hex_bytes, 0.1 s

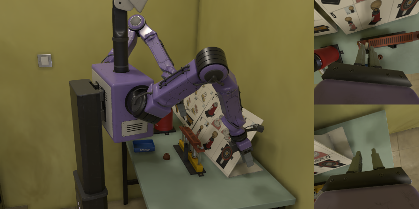R 385 682 1126, 40 91 8, 18 0 -98, 30. L 139 604 1450, 32 94 7, -10 10 -99, 13. Base. Camera 814, 1 36 93, 100 -1 0

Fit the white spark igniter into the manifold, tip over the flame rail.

800800800800800800AD480E91C80C7E376775AFF2800800800
